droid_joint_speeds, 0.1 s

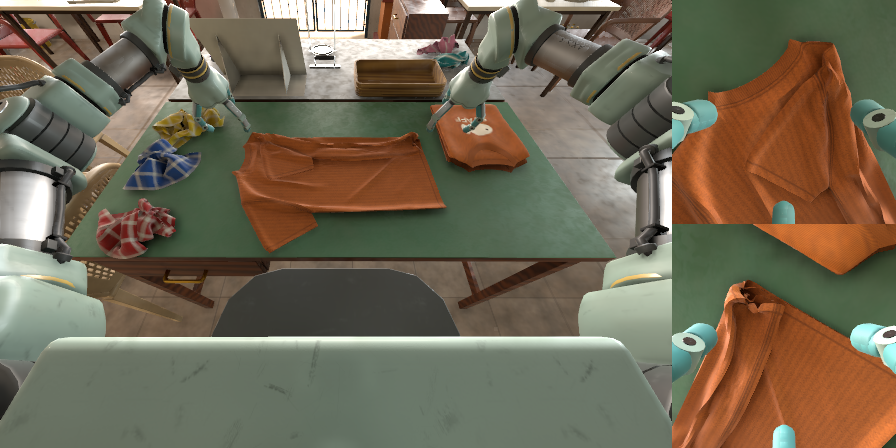R joints 96 39 -94 68 -122 88 4, 685 -319 990, 34 -1 -94, -94 0 -34, 100, tips 0 -58 147, 50 29 147, -50 29 147. L joints 87 37 -77 68 -137 100 -1, 686 304 990, 33 0 -94, 94 0 33, 100, tips 0 58 147, 50 -29 147, -50 -29 147. Torso joints 354. Base. Head 0 58. Camera 97 0 1374, 53 0 -85, 0 -100 0

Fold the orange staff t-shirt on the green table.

[0.16, 0.28, -0.10, 0.60, 0.04, 0.38, 0.12, 0.25, 0.000, 0.000, 0.000, 0.000, 0.000, 0.000, 0.000, 0.000, 0.000, 0.11, 0.22, -0.12, 0.60, 0.09, 0.43, 0.18, 0.25, 0.000, 0.000, 0.000, 0.000, 0.000, 0.000, -0.017, -0.004, 0.001, 0.000, 0.000, 0.000, 0.00, 0.00, 0.00]
